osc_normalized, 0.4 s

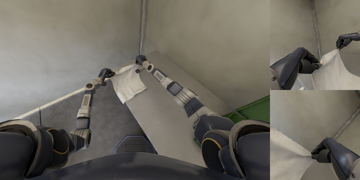R 766 -18 187, 53 27 -80, 72 36 60, 0, tips 12 43 125, 22 48 125, 4 51 127, -12 47 122, -28 48 110. L 636 185 179, 52 -55 -65, -81 -6 -59, 0, tips 16 -42 125, 25 -50 126, 4 -49 126, -12 -47 122, -28 -49 109. Base. Head 0 57. Camera 105 1 751, 54 0 -84, 0 -100 0

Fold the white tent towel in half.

[0.069, 0.049, -0.065, -0.014, 0.002, -0.004, 1.00, 0.000, 0.000, 0.000, 0.000, 0.000, 0.000, 0.000, 0.000, 0.000, 0.000, 0.000, 0.000, 0.000, 0.000, 0.000, 0.063, 0.049, -0.071, 0.000, 0.000, 0.000, 1.00, 0.000, 0.000, 0.000, 0.000, 0.000, 0.000, 0.000, 0.000, 0.000, 0.000, 0.000, 0.000, 0.000, 0.000, 0.000, 0.000, 0.000, 0.000, 0.000, 0.000]
